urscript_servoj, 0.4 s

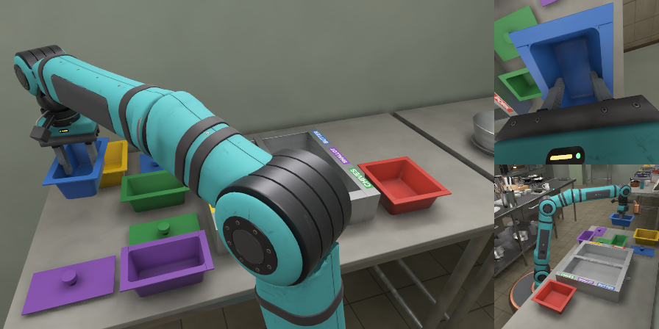R joints -32 9 81 0 90 38, 640 367 163, 0 0 -100, 10 99 0, 49. Camera -59 189 585, 79 -25 -57, -31 -95 -1
servoj([-0.5655, 0.1502, 1.4136, -0.0035, 1.5722, 0.6681])
rq_move(141)

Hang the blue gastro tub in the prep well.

servoj([-0.3996, 0.0786, 1.4796, -0.0009, 1.5802, 0.8134])
rq_move(117)
